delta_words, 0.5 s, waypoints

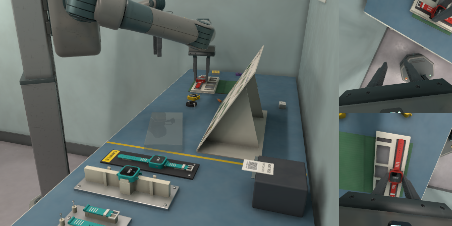R 160 435 1551, 0 100 0, -97 0 23, 47. L -68 337 1703, -1 100 0, 31 0 -95, 60. Base. Camera 472, 0 38 93, 100 1 0

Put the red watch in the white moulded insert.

R down 3 away 2 tipaway 0 close 6 L near 1 tipaway 0 B500500500
